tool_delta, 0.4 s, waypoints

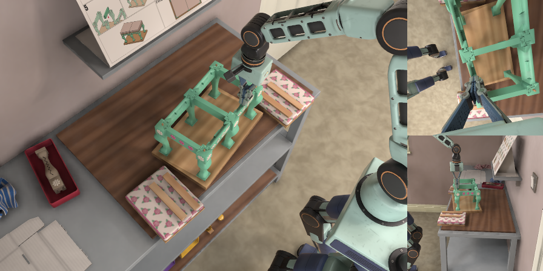R 145 984 730, -1 100 0, -82 -1 58, 0. Base. Camera 1966, 2 85 52, 100 -2 0

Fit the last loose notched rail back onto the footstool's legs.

R494499479501501499538 B500500500
